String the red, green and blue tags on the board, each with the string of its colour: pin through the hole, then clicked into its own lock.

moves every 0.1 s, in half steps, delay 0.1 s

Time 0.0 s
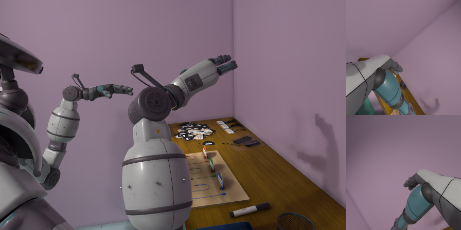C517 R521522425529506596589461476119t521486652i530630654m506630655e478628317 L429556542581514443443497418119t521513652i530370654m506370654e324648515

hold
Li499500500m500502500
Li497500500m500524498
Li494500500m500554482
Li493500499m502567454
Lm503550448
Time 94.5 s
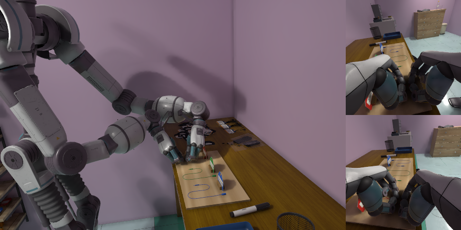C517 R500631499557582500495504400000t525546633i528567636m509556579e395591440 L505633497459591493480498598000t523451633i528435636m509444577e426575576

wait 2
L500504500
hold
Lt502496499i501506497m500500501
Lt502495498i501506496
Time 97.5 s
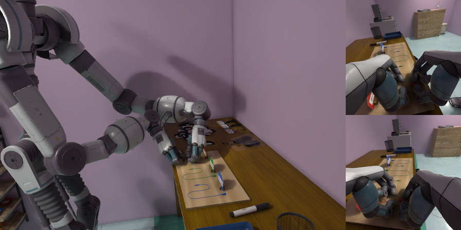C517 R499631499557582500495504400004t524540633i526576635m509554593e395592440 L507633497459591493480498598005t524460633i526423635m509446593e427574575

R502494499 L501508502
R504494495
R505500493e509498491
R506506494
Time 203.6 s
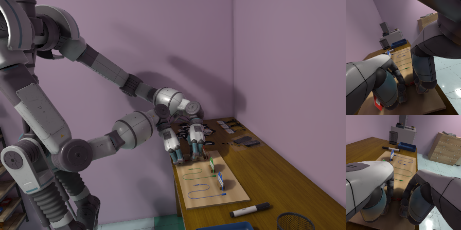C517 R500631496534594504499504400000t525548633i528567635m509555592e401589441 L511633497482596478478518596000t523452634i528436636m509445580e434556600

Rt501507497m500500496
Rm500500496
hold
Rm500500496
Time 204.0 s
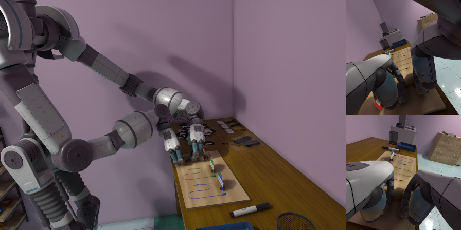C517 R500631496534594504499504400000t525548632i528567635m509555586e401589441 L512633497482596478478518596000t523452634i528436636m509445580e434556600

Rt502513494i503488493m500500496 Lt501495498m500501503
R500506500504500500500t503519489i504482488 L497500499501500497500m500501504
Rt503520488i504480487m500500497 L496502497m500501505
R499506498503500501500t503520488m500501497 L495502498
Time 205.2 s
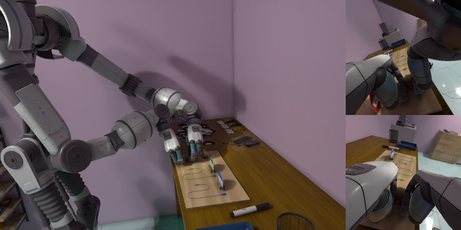C517 R500632496533594506499507400000t523552631i528564634m509556579e400590441 L509633496483596479478518596000t523451634i528435636m509446586e433556601

hold
hold
hold
L503502501
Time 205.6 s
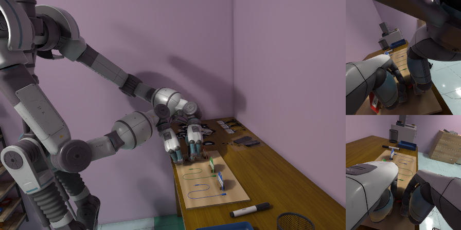C517 R500632496533594506499507400000t523552631i528564634m509556579e400590441 L509633496483596479478518596000t523451634i528435636m509446586e433556601

L507502501
L510500502
L508500502
hold
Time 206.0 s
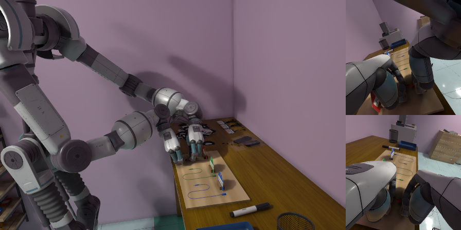C517 R500632496533594506499507400000t523552631i528564634m509556579e400590441 L510633496483596479478517596000t523451634i528435636m509446586e433556601

L502500499
hold
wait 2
Rt504517490i503483489
Rt504513493i503487492 Lm500500501
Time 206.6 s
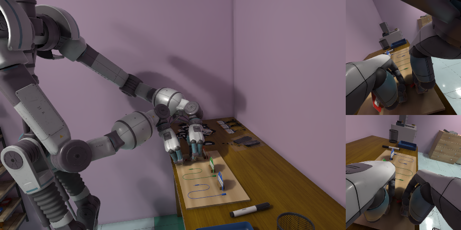C517 R500632496533594506499507400000t523552631i528564634m509556579e400590441 L511633496483596479478518596000t523451634i528435636m509446586e434556600

Rt503511495i502489494
Rt503510496i502490495 Lm500499500
Rt503509496i502491495 Lm500499499
Rt503508497i502492496 Lm500499498
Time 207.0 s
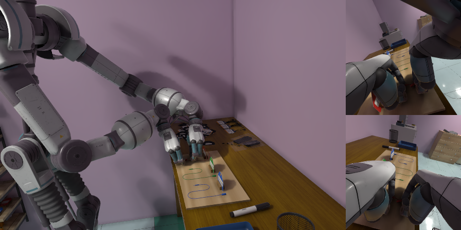C517 R500632496534594506499507400000t523551631i528564634m509556579e400590441 L511633496483596479478518596000t523451634i528435636m509446586e434556600

Rt503507497
Ri500493496 Lm500500498
hold
Rt502506497
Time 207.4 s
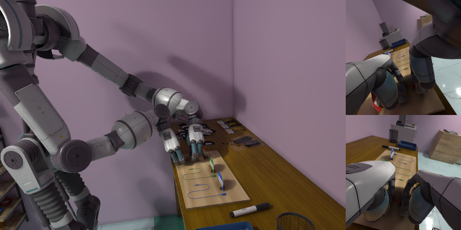C517 R500632496533594506499507400000t523551631i530564634m509556579e400590441 L511633496483596479478518596000t523451634i528435636m509445584e434556600

Lt502496498m500500499
R500504500
Ri501494497 Lm500500499
hold
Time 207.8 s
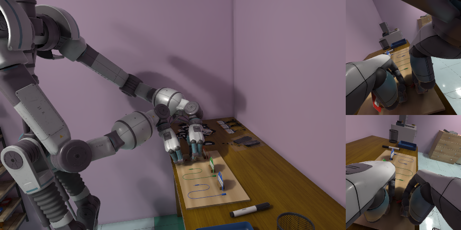C517 R500632496533594506499507400000t523551631i528564634m509556579e400590441 L511633496483596479478518596000t523452634i528436636m509445583e434556600

Lm500500499
Rt502506498
hold
hold
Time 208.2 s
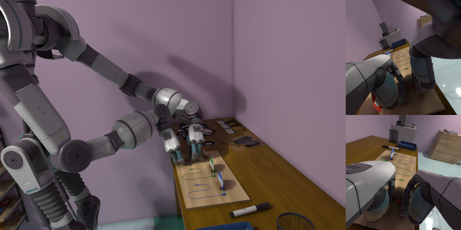C517 R500632496533594506499507400000t523551631i529564634m509556579e400590441 L511633496483596479478518596000t523452634i528436636m509445582e434556600

hold
hold
L501500502500498500500
L500496504500496500500
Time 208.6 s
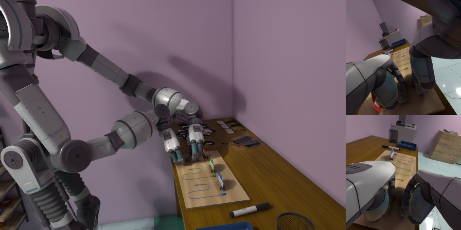C517 R500632496533594506499507400000t523551631i529564634m509556579e400590441 L511633496483596479478518596000t523452634i528436636m509445582e434556600

L498496510500492500500
L497500515500488500500
L496504518500486500500
L496504514500486500500
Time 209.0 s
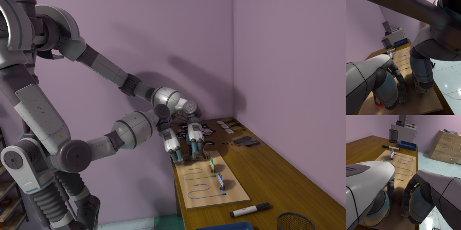C517 R500632496533594506499507400000t523551631i529564634m509556579e400590441 L511632498484596478473517595000t523452634i528436636m509445582e432556603

L498504508
L497504504
hold
hold
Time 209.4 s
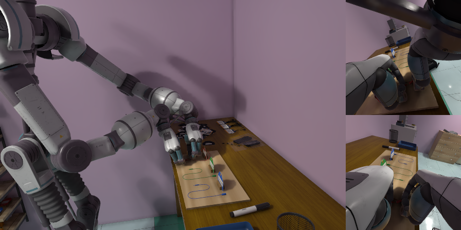C517 R500632496533594506499507400000t523551632i529564634m509556579e400590441 L510633500486596477467517593000t523452634i528436636m509445582e429556606

hold
L498502496
L495502496e502496504
L495502496
L496502497
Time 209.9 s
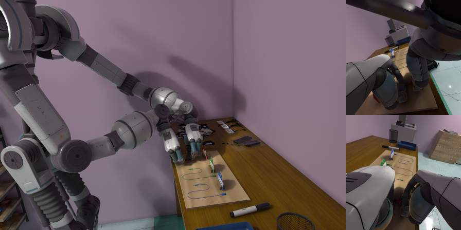C517 R500632496533594506499507400000t523551632i529564634m509556579e400590441 L509633499486596477467517593000t523452634i528436636m509445582e429556606

R501504502 L495502496
R499504503 Lm500500501
R498504505 L496502497m500500502
R499504507 Lm500500503
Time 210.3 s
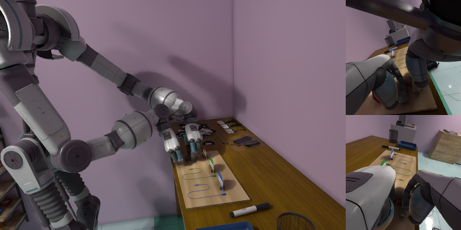C517 R500632496533594506499507400000t523551631i529564634m509556579e400590441 L509633499486596477467517593000t523452634i528436636m509445582e429555607

R500504509 L496502497
Lm500500502
R501504506
hold
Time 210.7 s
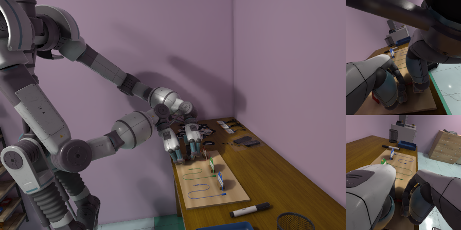C517 R500632497533594506499507400000t522551631i529564635m509556579e400590442 L509633499486596477467517593000t523452634i528436636m509445585e429555607

hold
L497502499
hold
hold
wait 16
